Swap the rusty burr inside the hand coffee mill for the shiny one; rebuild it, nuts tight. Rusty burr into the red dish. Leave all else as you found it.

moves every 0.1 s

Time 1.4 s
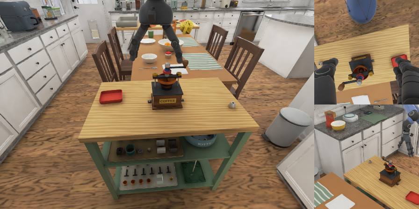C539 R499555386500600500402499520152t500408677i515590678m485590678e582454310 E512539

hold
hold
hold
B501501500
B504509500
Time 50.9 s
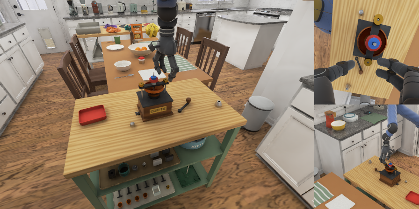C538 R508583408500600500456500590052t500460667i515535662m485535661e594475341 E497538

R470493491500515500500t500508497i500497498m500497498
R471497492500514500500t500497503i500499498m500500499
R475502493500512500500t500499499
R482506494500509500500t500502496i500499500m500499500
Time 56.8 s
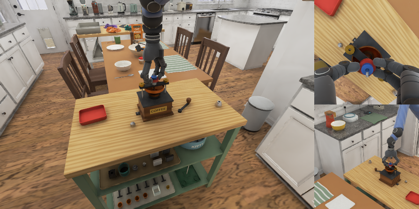C538 R495588405500600500552500585031t500473658i515525660m485527660e559450322 E497538

R500498498500505500500t500499500i500501500m500501500e510508509
R499498498500506500500t500498500i500502500m500502500e510508510
R499499498500510500500t500497500i500503500m500503500e513511513
R499499499500516500500t500496500i500503500m500503500
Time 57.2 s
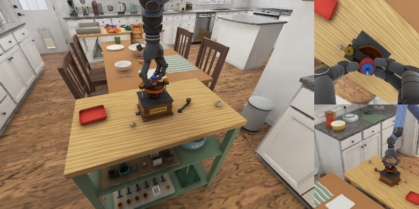C538 R495588405500600499562501578037t500469659i515528660m485530661e564452325 E497538

R499499500501531499500t500495499i500506499m500505499
R498499499501545499500t500497500m500503500
R498499499500551500500m500501500
R499499500500552500500
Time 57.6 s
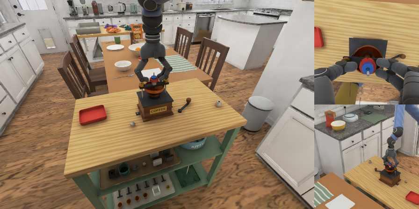C538 R495588405500600500597500524045t500466659i515533660m485533661e571458330 E497538

R500499500500553499500
R499499500500553499500
R499499499500552499500e511517514
R499499499500552500500
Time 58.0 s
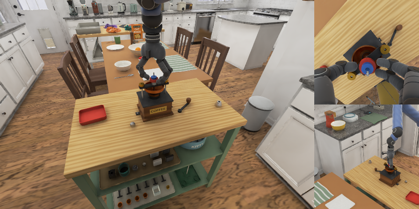C538 R495588406500600500586500449045t500466659i515533660m485533661e577465336 E497538

R499499500501552500500i500500501
R500499500500552499500e509516513
R500499499500551499500
R499499499500551499500
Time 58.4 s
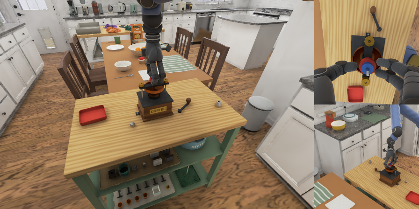C538 R496588406500600500526500403045t500466659i515534660m485533661e582471341 E497538

R500499499500550500500e507517511
R500499499500550500500
R499498498500550499500
R499499498500550499500e505515511
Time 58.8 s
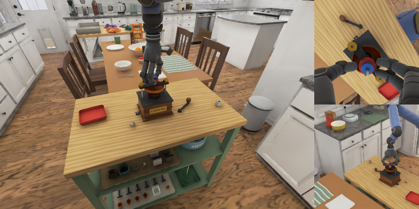C538 R496588406500600500453500412045t500466659i515534660m485533661e585478345 E497538

R499500499500550499500
R500499498500550500500e505514509
R499499498500549500500
R499498498500550500500
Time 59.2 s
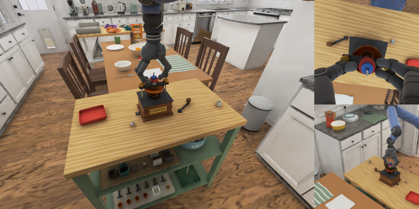C538 R496588406500600500406500467045t500466659i515534660m485533661e588483349 E497538

R499499498500550499500e503514508
R499499499500550499500
R498499499500549499500
R499499498500549500500e503511506
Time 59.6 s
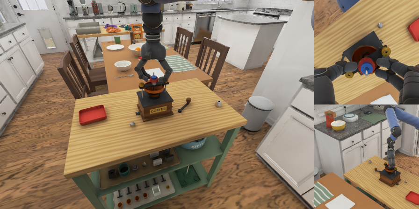C538 R496588406500600500408500540045t500466659i515534660m485533661e590489352 E497538

R499499498501547500500e499496498
R499499498501545499500e498496498
R498498498500546500500
R499499499500548500500e503512507
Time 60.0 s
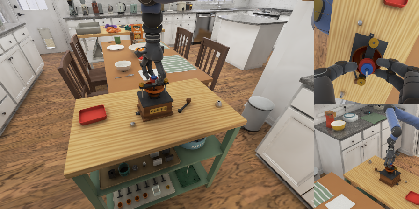C538 R496588405500600500455500589045t500466659i515534660m485533661e590489352 E498538

R499499500500536500500
R498499499500516500500
hold
hold
Rt500502500i500499500m500499500
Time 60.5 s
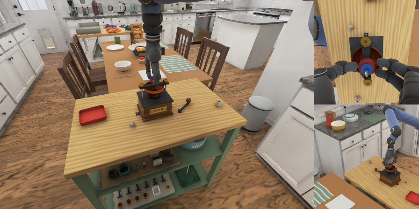C538 R496588405500600500477500597045t500466659i515534660m485533661e591491353 E497538

R499499499500499500500t500507500i500495500m500494500e497496498
R499499499500497500500i500495500e496492496
R499498499500495500500i500495500m500494500e496491495
R500498499500494500500t500498500i500495500m500496500e497493496
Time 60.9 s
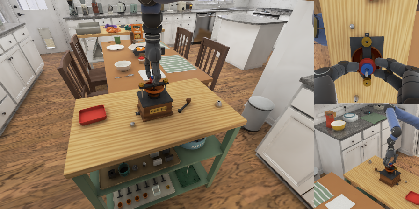C538 R496588405500600500473500596035t500470659i515529660m485528661e589488351 E497538

R500499500500491500500t500503498i500497498m500496498e500501501
R499499499500485500500t500511494i500492496m500492495
R500499499500471500500t500518491i500488494m500487493
R500498499501457500500t500515493i500490496m500489495
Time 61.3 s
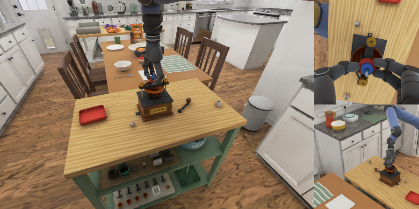C538 R496588405500600499450500586031t500472658i515525659m485525659e589487350 E497538

R500497500500451500500t500516494i500488496m500488496e496490494
R499497500500450500500t500514494i500490496
R499497500500450500500t500513494i500490496m500489496e493487493
R499498500500450500500t500512495i500492496m500490496
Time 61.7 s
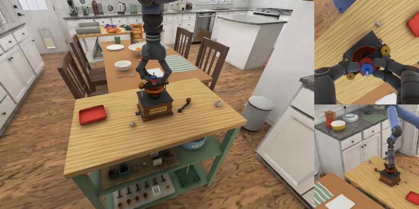C538 R496588405500600500405500530030t500472658i515525659m485525660e588482348 E497538

R499498500500450500500t500510496i500493497m500492497e493488493
R499498501500450500500t500509497i500494498
R499498501500450500500t500508497m500493498e491487493
R498498500500450500500t500507497i500494498
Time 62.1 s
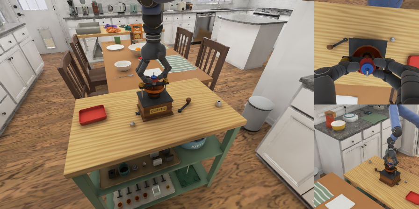C538 R496588406500600500410500457031t500472658i515526660m485526660e585476344 E497538

R498498500499450500500e490487492
R498498500499450500500t500507497i500495497m500493497
R498498500500450500500e489486491
R498498500500449501500
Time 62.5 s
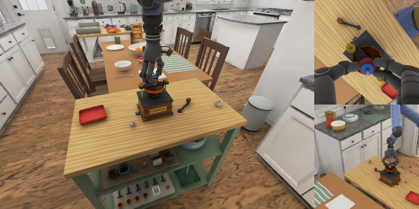C538 R496588406500600500463500407031t500472658i515526660m485526660e580470340 E497538

R498498500500448500500i500494497e487486490
R498498500500448500500i500493497
R498498499500448500500t500508497m500491497e485485488
R498497499500448500500i500492497
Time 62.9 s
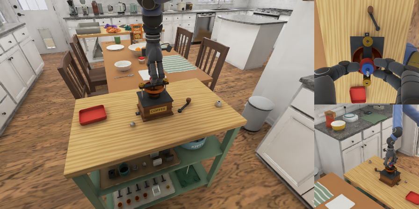C538 R496588406500600500538500408031t500473658i515526660m485526660e575463335 E497538

R498498499500448500500
R498498499500448501500e484486488
R499498499500447500500
R499498499500447500500
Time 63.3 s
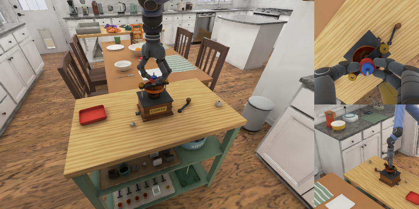C538 R495588406500600500592500461031t500472658i515526660m485526660e568456329 E497538

R499498499500446500500
R499498499500447501500
R499498499500449500500e480489488
R499498499500451500500t500507498i500494497m500492497
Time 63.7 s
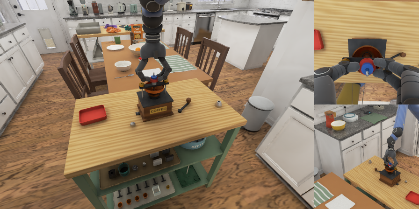C538 R495588406500600500593500538031t500472658i515525660m485526660e560451323 E497538

R499498499500452500500m500493497e491497497
R500498499500454500500e501502502
R500498499500468500500
R499498499500487500500
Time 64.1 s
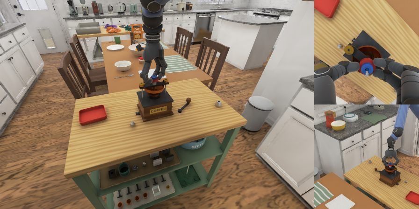C538 R496588405500600500553500585031t500472659i515525660m485525660e558449321 E497538

hold
R499498500
Rt500506498i500496498m500494498
R499498500500502500500t500503499i500498499m500498499e504505506
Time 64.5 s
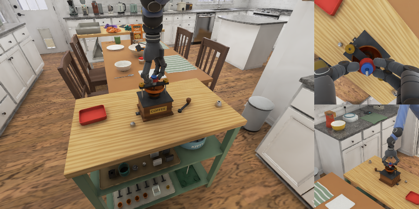C538 R496588406500600500551500586031t500471659i515525660m485526660e558449321 E497538

R499498500500503500500t500499500i500501500m500501500e508507509
R499498499500505500500t500498500i500502500m500502500e510508509
R499498499500506499500t500497500i500503500m500503500e510508510
R498499499500510499500t500497500i500504500m500504500e512511513
